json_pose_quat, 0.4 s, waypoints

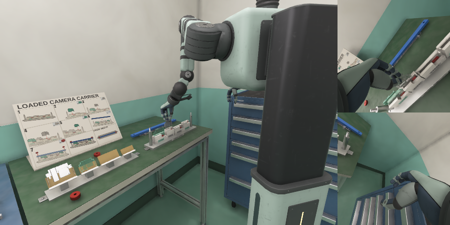R 447 -153 181, 0 0 -100, 100 0 0, 46, tips 13 10 105, 20 69 105, 5 68 105, -8 34 56. L 411 262 116, -1 1 -100, -82 -57 0, 1, tips 12 -32 105, 20 -45 105, 6 -46 105, -8 -35 50. Base. Camera -467 443 391, 95 -20 -25, -22 -98 -4
{"right": {"position": [0.447, -0.153, 0.181], "rotation": [0.001, -0.707, -0.707, 0.001], "gripper": 0.046, "thumb": [0.013, 0.010, 0.105], "index": [0.020, 0.069, 0.105], "middle": [0.005, 0.068, 0.105], "ring": [-0.008, 0.034, 0.056]}, "left": {"position": [0.411, 0.262, 0.116], "rotation": [0.002, -0.887, 0.461, 0.009], "gripper": 0.001, "thumb": [0.012, -0.032, 0.105], "index": [0.020, -0.045, 0.105], "middle": [0.006, -0.046, 0.105], "ring": [-0.008, -0.035, 0.050]}, "base": [0.000, 0.000, 0.000]}

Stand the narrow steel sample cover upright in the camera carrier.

{"right": {"rotation": [0.000, -0.707, -0.707, 0.001], "index": [0.020, 0.068, 0.105]}, "left": {"position": [0.414, 0.258, 0.112], "rotation": [0.040, -0.899, 0.436, 0.031], "gripper": 0.000, "thumb": [0.014, -0.038, 0.103], "index": [0.019, -0.043, 0.104], "middle": [0.005, -0.042, 0.103], "ring": [-0.008, -0.034, 0.050]}}
